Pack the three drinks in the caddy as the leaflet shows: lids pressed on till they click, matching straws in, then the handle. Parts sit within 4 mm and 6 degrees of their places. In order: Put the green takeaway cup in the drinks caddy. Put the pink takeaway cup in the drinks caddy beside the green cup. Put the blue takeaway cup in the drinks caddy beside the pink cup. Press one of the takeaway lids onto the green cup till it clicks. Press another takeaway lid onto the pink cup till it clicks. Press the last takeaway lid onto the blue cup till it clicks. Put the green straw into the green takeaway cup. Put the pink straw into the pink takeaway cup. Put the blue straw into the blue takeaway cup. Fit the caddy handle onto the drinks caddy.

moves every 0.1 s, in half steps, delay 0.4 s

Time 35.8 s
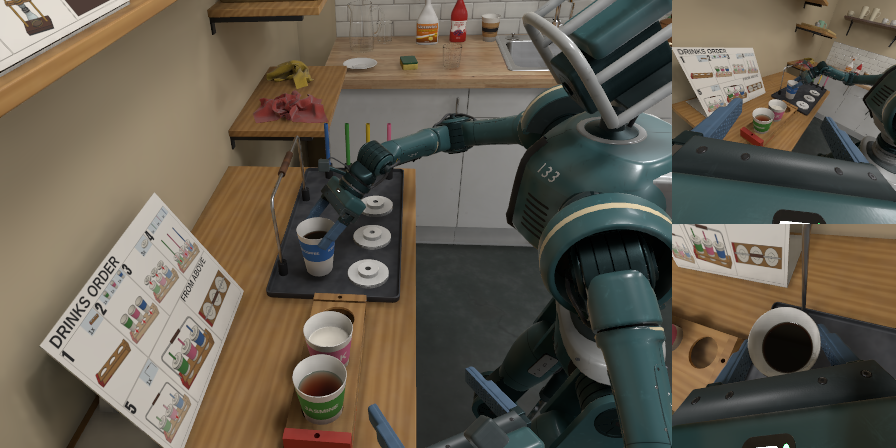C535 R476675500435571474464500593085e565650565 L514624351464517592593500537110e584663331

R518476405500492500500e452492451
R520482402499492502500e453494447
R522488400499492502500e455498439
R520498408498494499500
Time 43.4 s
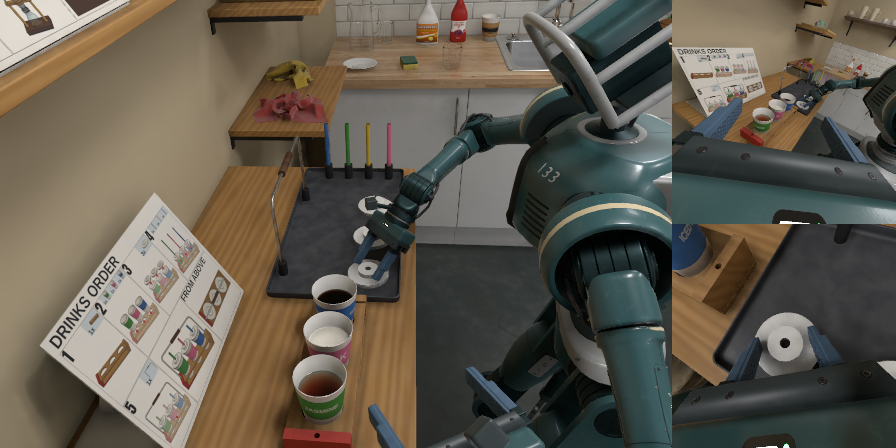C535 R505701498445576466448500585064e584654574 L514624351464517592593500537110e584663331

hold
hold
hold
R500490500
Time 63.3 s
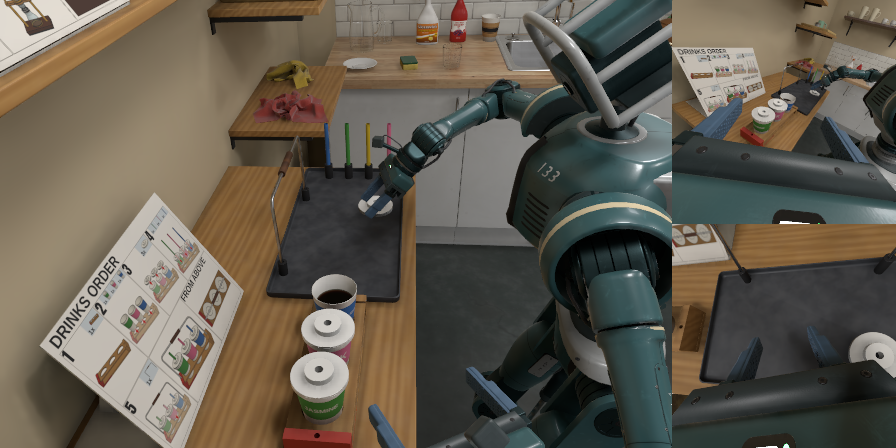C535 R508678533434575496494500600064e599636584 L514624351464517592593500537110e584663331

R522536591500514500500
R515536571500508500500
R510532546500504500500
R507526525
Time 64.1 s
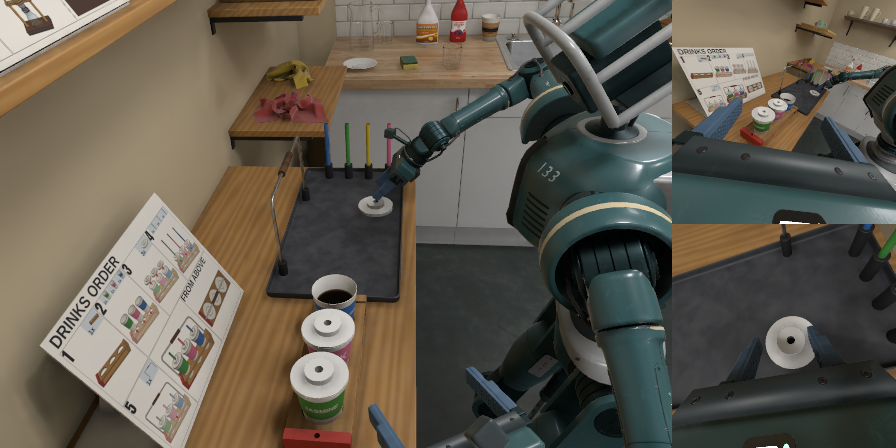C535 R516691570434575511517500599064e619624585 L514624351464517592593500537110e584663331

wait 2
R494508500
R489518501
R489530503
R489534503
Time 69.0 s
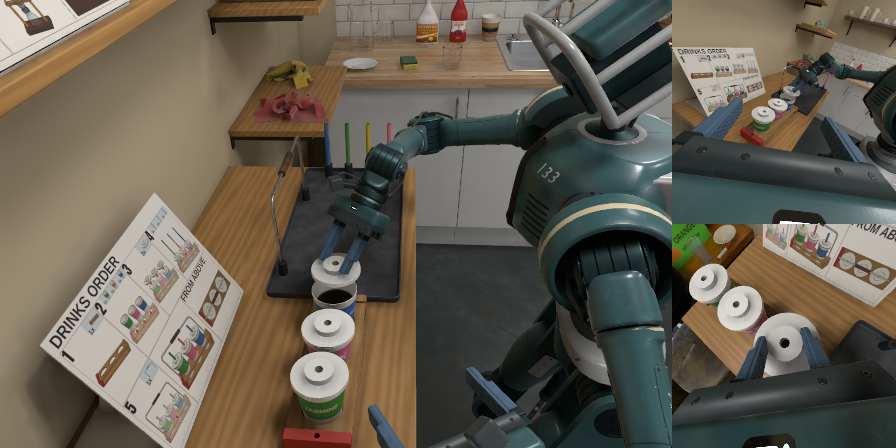C535 R487664456451575455433500574047e545641547 L514624351464517592593500537110e584663331

hold
hold
hold
R499506502
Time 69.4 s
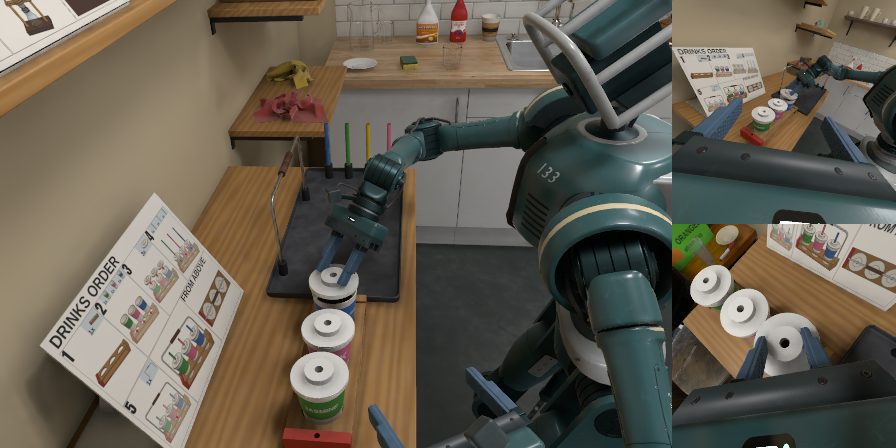C535 R486667452451574455433501574047e543642544 L514624351464517592593500537110e584663331

R499514502
R500518500
R500518500502500501500
R500518500
R500516500
R499516502501500498500
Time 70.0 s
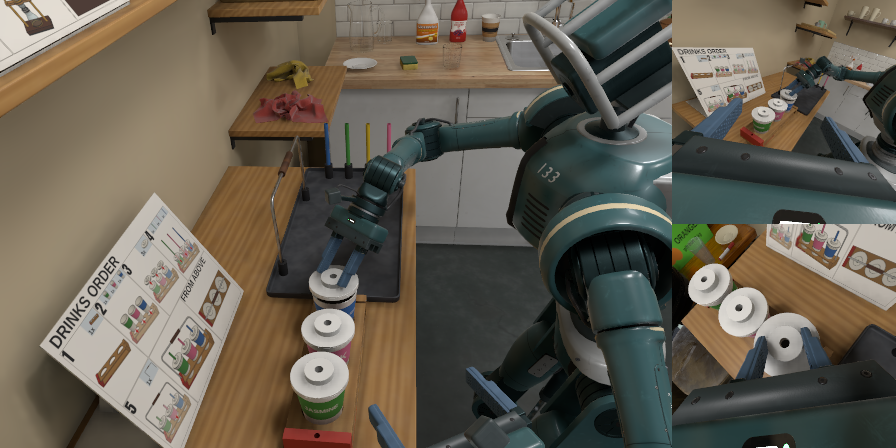C535 R486668452451574455433501574047e544643544 L514624351464517592593500537110e584663331

R499518504503500497500
R498524506
R498530506505500495500
R498532506
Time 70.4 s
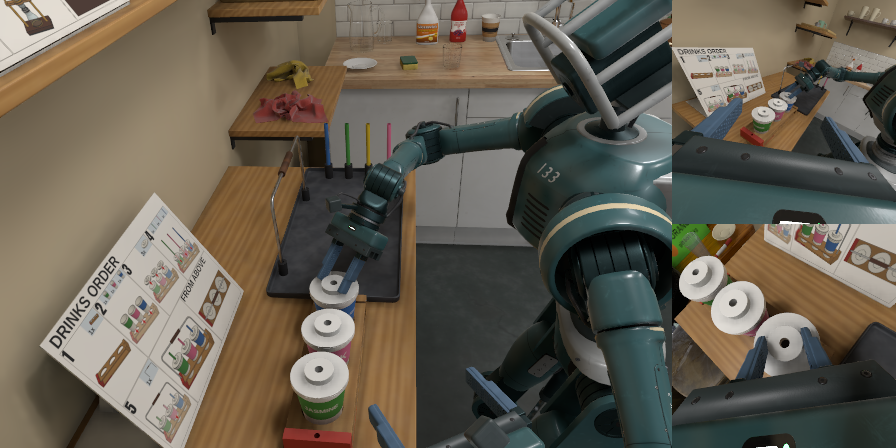C535 R486672452451575455433500574047e544645544 L514624351464517592593500537110e584663331

hold
hold
R499520504503502497517
R499512502
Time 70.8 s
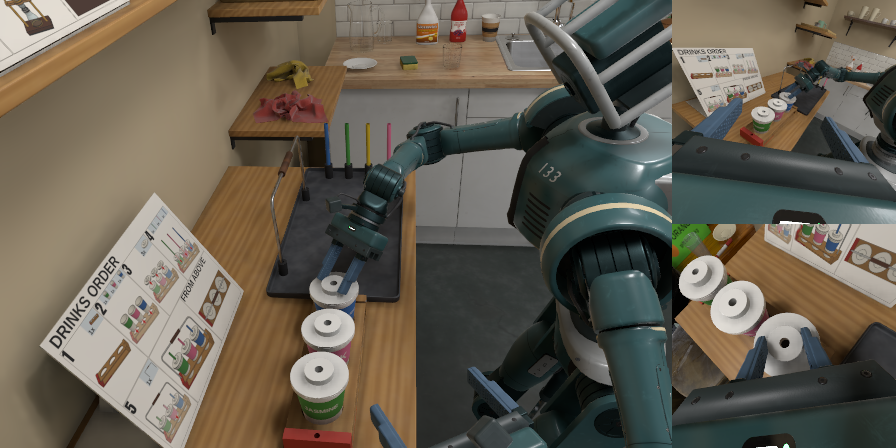C535 R486672452451575455433500574047e544645544 L515624351464517592593500537110e584663331

R500504500502500499500
R501498498500500500500
R501496498
hold
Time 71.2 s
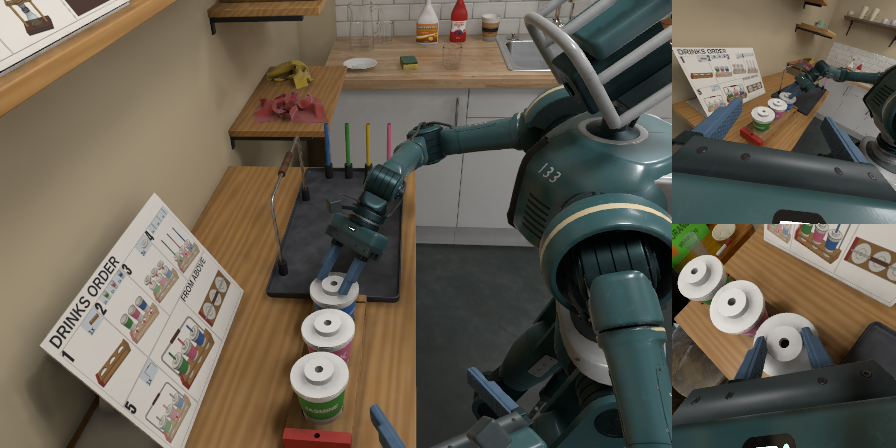C535 R486672452450575455433500574054e544645544 L515624351464517592593500537110e584663331

hold
hold
R501492502
R500482506
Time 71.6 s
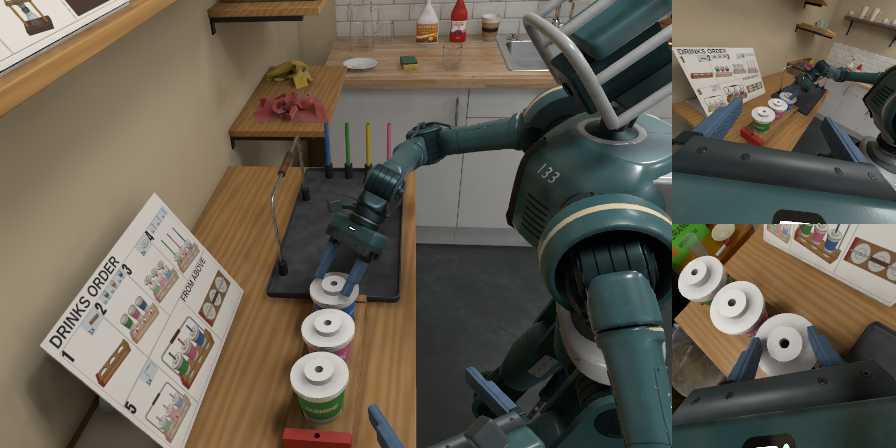C535 R486672452451575455433500574064e544645544 L514624351464517592593500537110e584663331

R502474521
R503472540500502500500
R505472564500508500500e524478548
R506474583500512500500
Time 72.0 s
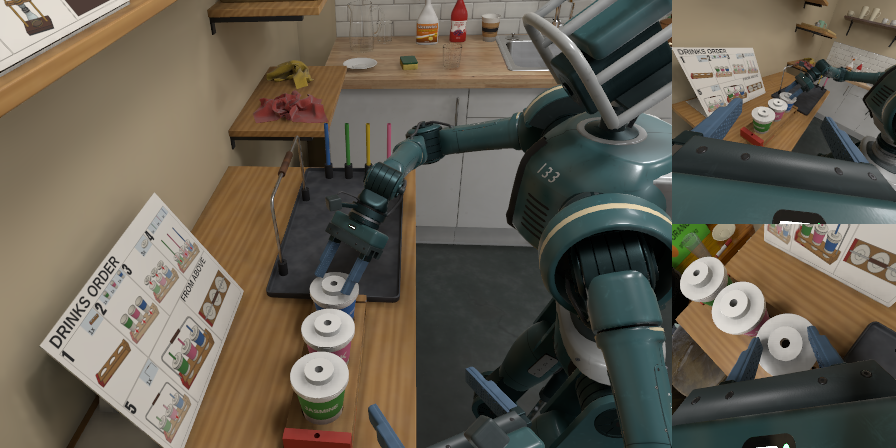C535 R486670453451575455433500574064e544644544 L514624351464517592593500537110e584663331

R506478597500518500500
R508484604500522500500
R507486606500526500500
R507490608502528501500
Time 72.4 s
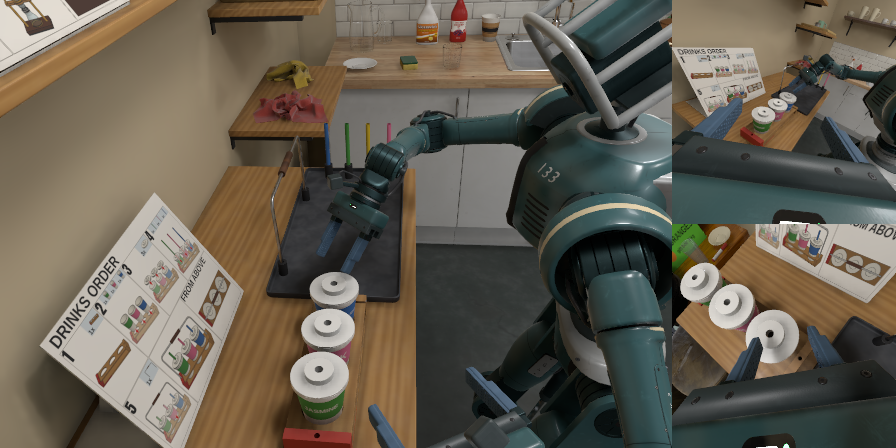C535 R487664466448575458437500578064e549640554 L514624351464517592593500537110e584663331

R507490608501528502500
R507490606499528502500
R507490608500528500500
R508490610500528500500e566480539
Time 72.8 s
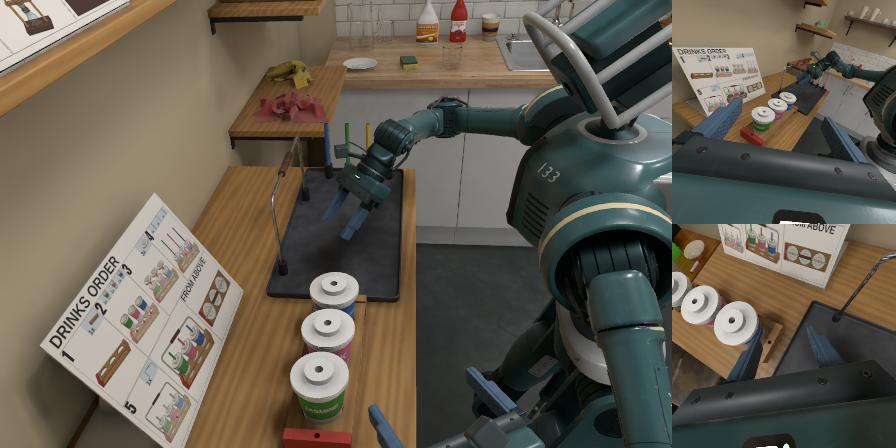C535 R489660486442574467451500587064e558639564 L514624351464517592593500537110e584663331

R509492608500528500500e565478535
R507490608500528500500e562478530
R507490608500528500500
R509490608502528501500
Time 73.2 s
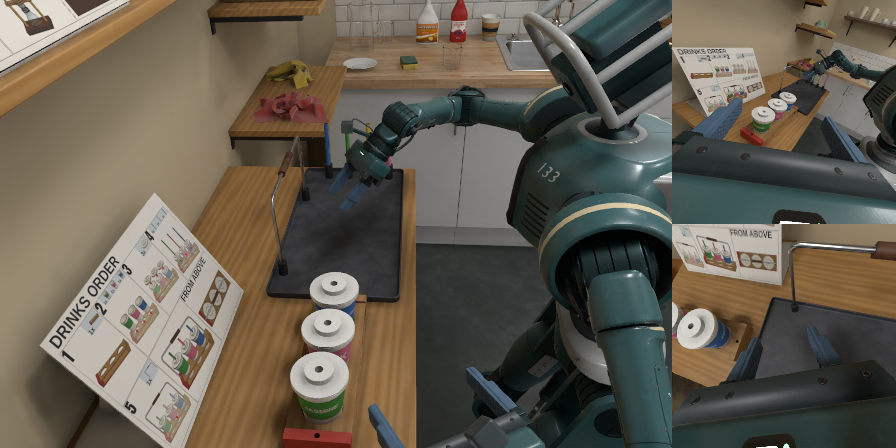C535 R491658510435574480470500596064e572636575 L514624351464517592593500537110e584663331

R509492608502528501500
R508490610499530502500
R509490608499530502500
R509490608502528501500
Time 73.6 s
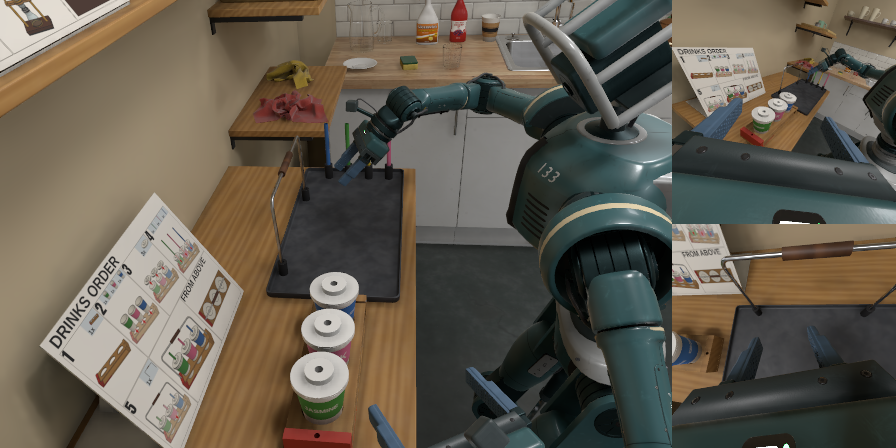C535 R492656535432573494491500600064e586632582 L514624351464517592593500537110e584663331

R507490608502528501500
R509490608499528502500
R509490608499528502500
R509490608502528501500
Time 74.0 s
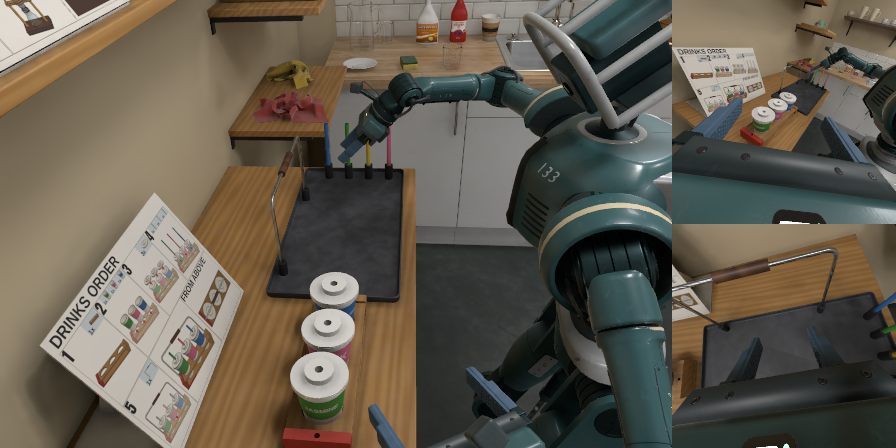C535 R495653562432573511516499599064e599628585 L515624351464517592593500537110e584663331

R509492608502526501500
R509496607500524500500
R509502600500518500500
R508508590499514502500
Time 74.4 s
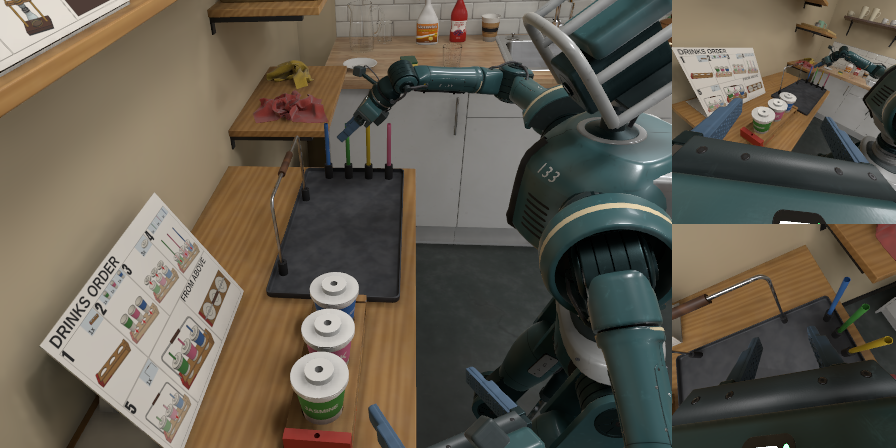C535 R496651583435572524534500594064e604627585 L515624351464517592593500537110e584663331

R506514568
R503520547502504501500
R503518526
R501512511
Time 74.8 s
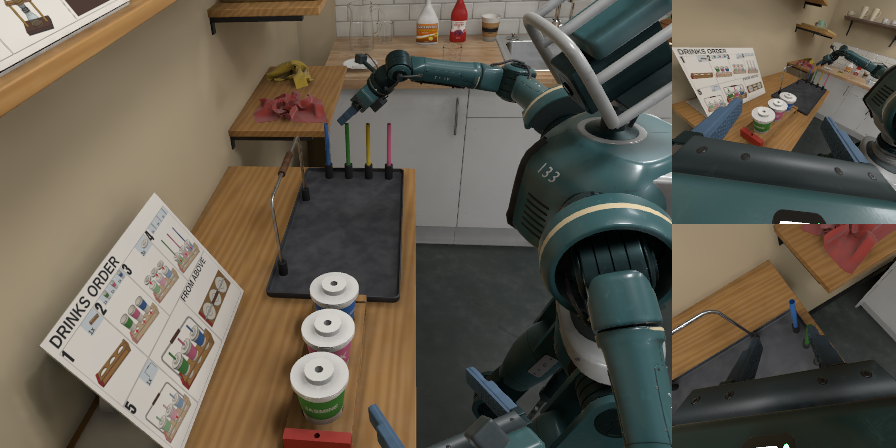C535 R498651606439572533548500588064e605626586 L514624351464517592593500537110e584663331

hold
R500502500
hold
hold
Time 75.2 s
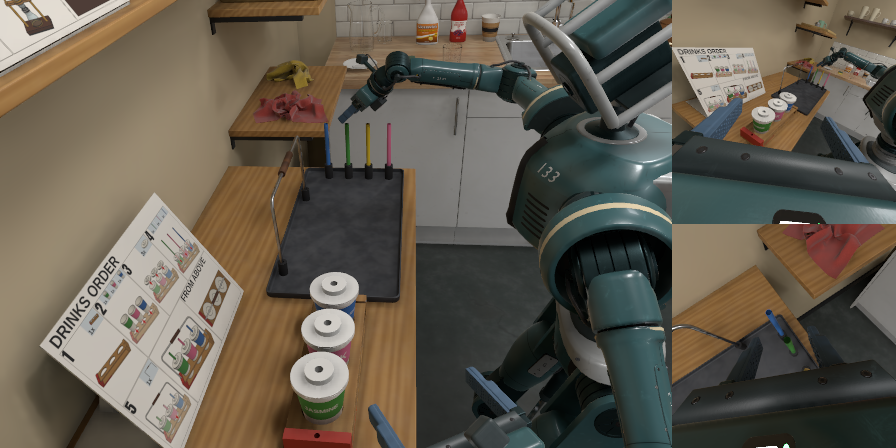C535 R499655615440572536551500586064e606627586 L514624351464517592593500537110e584663331

hold
R495510503500500500468e496496501
R490520506
R488534505
R491546504
R493540502498502499500
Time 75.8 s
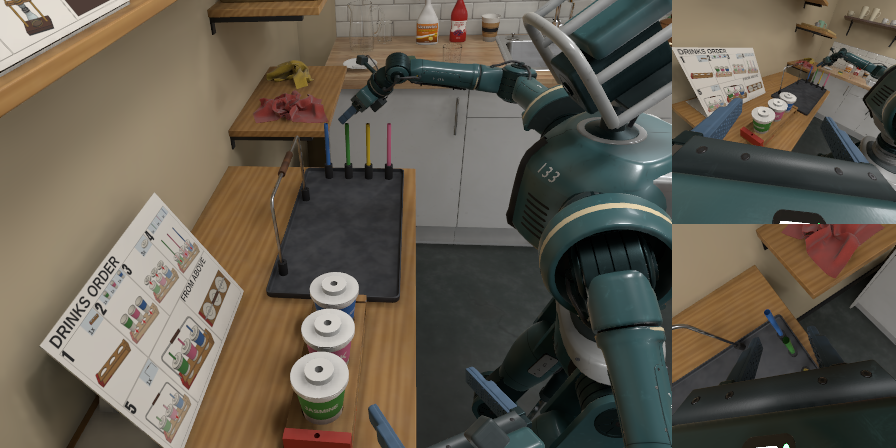C535 R499656615440571536551500586063e606626586 L514624351464517592593500537110e584663331

R498528501
R500514500
hold
hold
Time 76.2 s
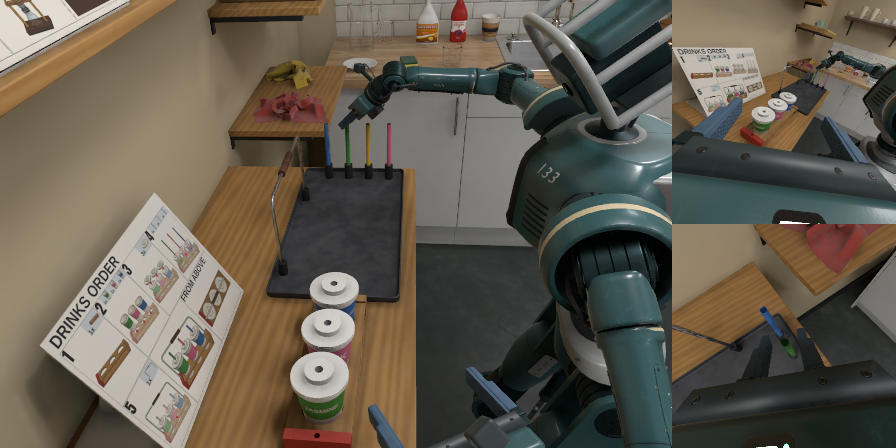C535 R497662616440572536551500586032e604628585 L514624351464517592593500537110e584663331

hold
R500500500500500500476
hold
hold
hold
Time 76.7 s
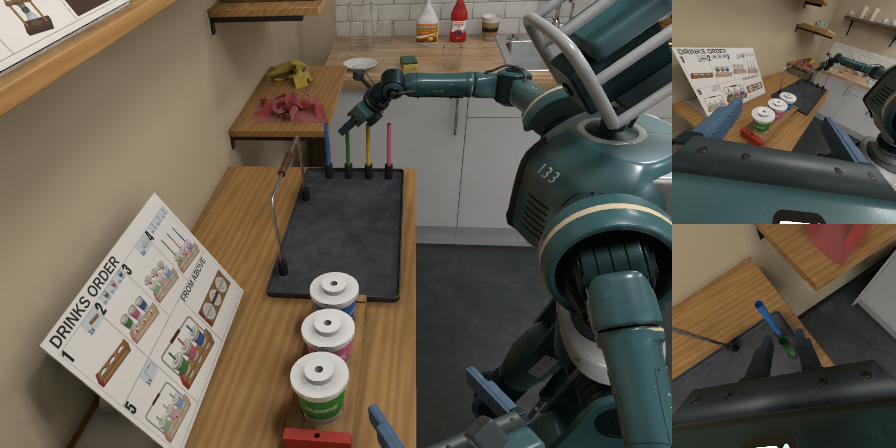C535 R497666616440572536552500586032e604629585 L514624351464517592593500537110e584663331

hold
hold
R500500500500500500497
R500500500500500500497
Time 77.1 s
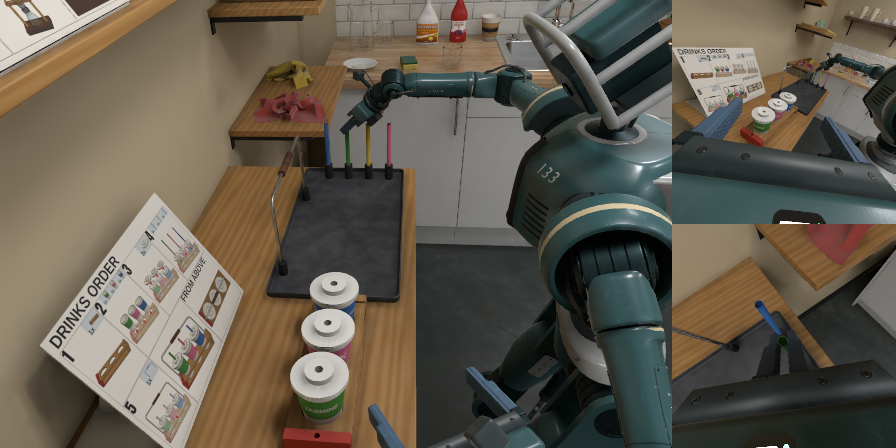C535 R497666616440572536552500586011e604629585 L514624351464517592593500537110e584663331

R500500500500500500497
R500500500500500500497
R500500500500500500497
R500500500500500500497
R500500500500500500497
R500500500500500500497
R500500500500500500497
R500500500500500500497
R500498500500500500497
R500490500500500500497
R500480500500500500497
R502464501500500500497
R501450498500500500497
R499444489500498500497
R496448476500498500497
R493454450500496500500
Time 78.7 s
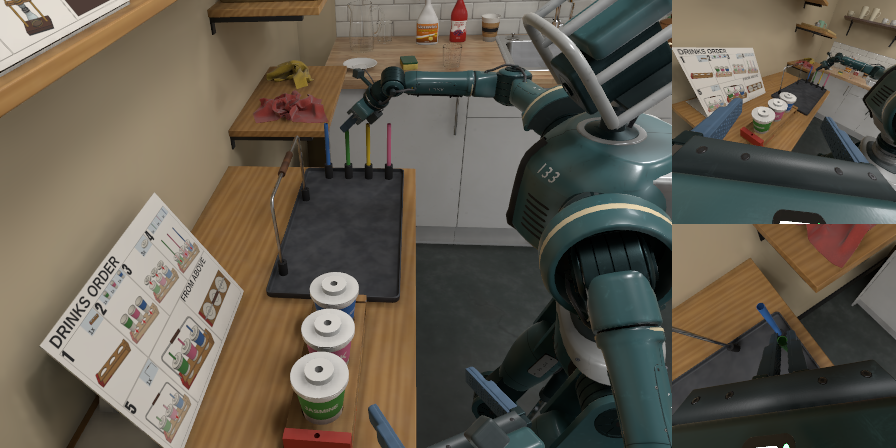C535 R497663616440572536552500586011e604628585 L514624351464517592593500537110e584663331

R494462427500496500497
R492468410500492500497
R491472400500486500497
R491478392500482500497
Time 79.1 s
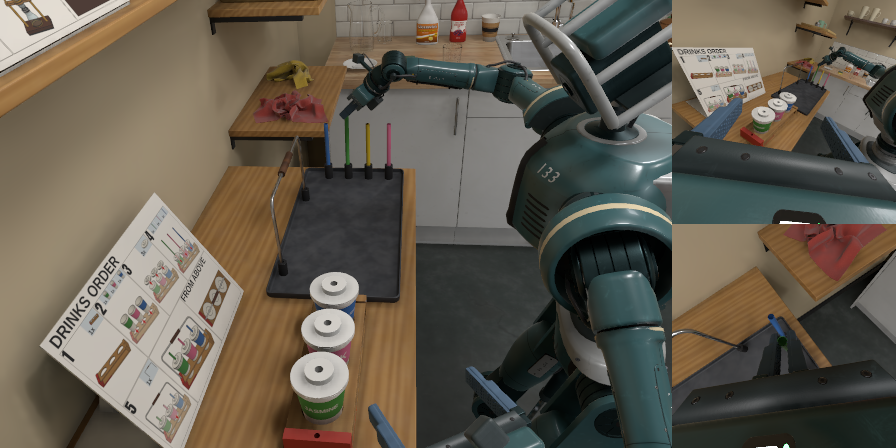C535 R497652612440572535551500586011e603626585 L514624351464517592593500537110e584663331

R492482390500480500497
R490482389500478500497e476496497
R490484389498476499497
R490484387498474499497
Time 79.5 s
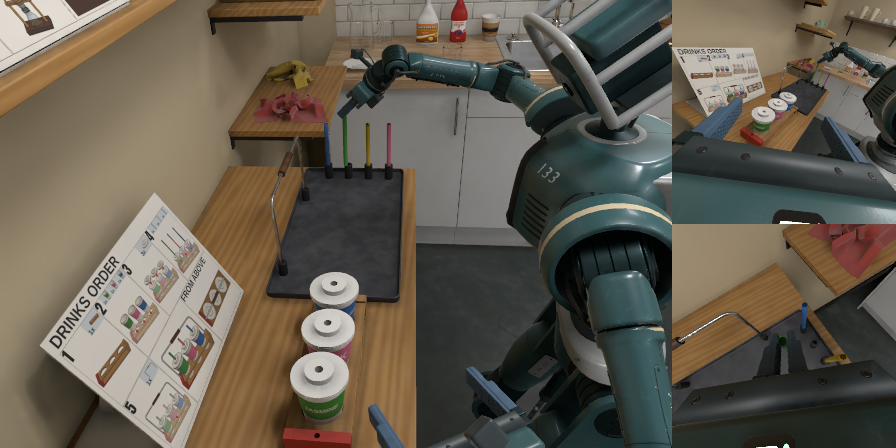C535 R495645595438572531545500589011e601626585 L514624351464517592593500537110e584663331

R490484387500474500497
R490484387500476500500
R490484389500476500497
R490484389500474500497
